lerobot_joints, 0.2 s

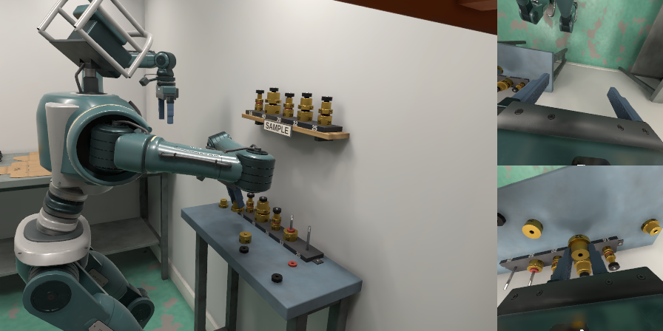R joints 83 32 -89 117 -117 87 -98, 438 -76 91, 34 2 -94, -7 100 0, 31. L joints -3 123 31 123 132 -92 44, 303 286 313, 0 0 -100, 0 100 0, 110. Torso joints 346. Base. Camera -48 -1029 494, 46 85 -25, 88 -47 6
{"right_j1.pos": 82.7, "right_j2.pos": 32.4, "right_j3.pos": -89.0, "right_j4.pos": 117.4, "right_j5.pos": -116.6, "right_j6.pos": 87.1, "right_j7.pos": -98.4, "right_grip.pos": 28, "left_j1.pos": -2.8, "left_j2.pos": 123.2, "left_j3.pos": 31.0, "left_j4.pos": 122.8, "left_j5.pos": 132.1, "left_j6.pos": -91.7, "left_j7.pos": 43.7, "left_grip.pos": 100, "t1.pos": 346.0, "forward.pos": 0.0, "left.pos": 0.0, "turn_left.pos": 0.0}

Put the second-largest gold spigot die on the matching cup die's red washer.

{"right_j1.pos": 84.5, "right_j2.pos": 39.5, "right_j3.pos": -87.4, "right_j4.pos": 116.1, "right_j5.pos": -113.5, "right_j6.pos": 85.2, "right_j7.pos": -106.6, "right_grip.pos": 0, "left_j1.pos": -2.8, "left_j2.pos": 123.2, "left_j3.pos": 31.0, "left_j4.pos": 122.9, "left_j5.pos": 132.1, "left_j6.pos": -91.7, "left_j7.pos": 43.8, "left_grip.pos": 100, "t1.pos": 346.1, "forward.pos": -0.1, "left.pos": 0.0, "turn_left.pos": 0.0}
